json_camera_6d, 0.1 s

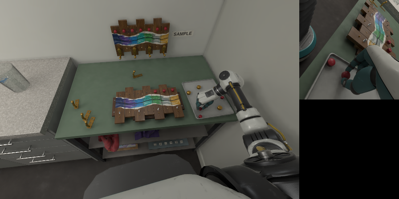R 303 51 772, 0 58 81, -99 9 -6, 5, tips 15 32 125, 16 60 125, 7 44 65, -10 41 58, -21 40 53. Base. Head -14 54. Camera 685, 0 -59 -81
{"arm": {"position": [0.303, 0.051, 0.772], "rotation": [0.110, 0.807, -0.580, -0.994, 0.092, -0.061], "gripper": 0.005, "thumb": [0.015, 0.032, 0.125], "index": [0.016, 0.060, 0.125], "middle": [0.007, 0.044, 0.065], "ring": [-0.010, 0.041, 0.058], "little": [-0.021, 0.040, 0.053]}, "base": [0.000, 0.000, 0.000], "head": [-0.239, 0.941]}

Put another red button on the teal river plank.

{"arm": {"position": [0.265, 0.028, 0.763], "rotation": [0.111, 0.807, -0.580, -0.994, 0.092, -0.061], "gripper": 0.000, "thumb": [0.017, 0.044, 0.121], "index": [0.017, 0.049, 0.122], "middle": [0.007, 0.045, 0.063], "ring": [-0.011, 0.042, 0.056], "little": [-0.021, 0.041, 0.052]}, "base": [0.000, 0.000, 0.000], "head": [-0.241, 0.941]}
